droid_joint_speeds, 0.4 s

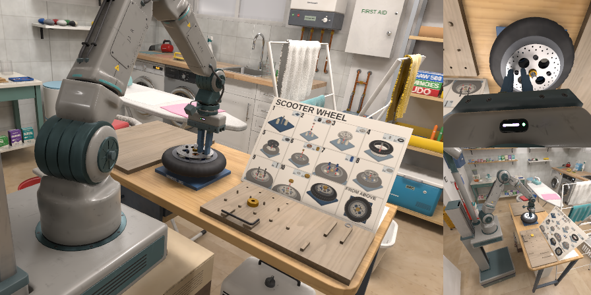R joints -18 30 -18 109 13 43 -9, 537 32 96, 0 1 -100, -3 100 1, 15. Torso joints 551. Base. Camera -304 -491 482, 82 45 -35, 51 -85 10

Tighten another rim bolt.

[0.43, -0.04, 0.55, 0.00, -0.41, -0.04, -1.78, 0.87, 0.000, 0.000, 0.000, 0.000]
